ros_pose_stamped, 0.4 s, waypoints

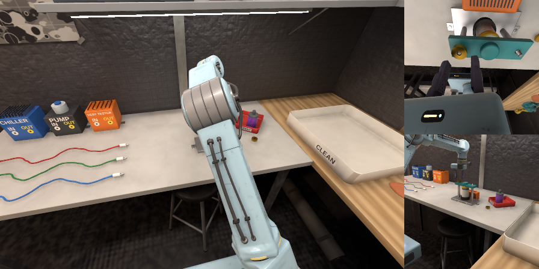R 633 5 1012, 0 1 -100, 25 -97 -1, 40. Base. Head -12 40. Camera 23 167 1425, 75 -16 -64, -21 -98 0
pose: {position: {x: 0.6325, y: 0.0052, z: 1.0116}, orientation: {x: -0.992, y: -0.125, z: -0.002, w: 0.006}}
gripper: {position: 0.0399}
base: {forward: 0.0000, left: 0.0000, turn_left: 0.000}
head: {pan: -0.215, tilt: 0.692}

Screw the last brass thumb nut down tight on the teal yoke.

pose: {position: {x: 0.6268, y: -0.0603, z: 1.0175}, orientation: {x: -0.882, y: -0.472, z: -0.005, w: 0.004}}
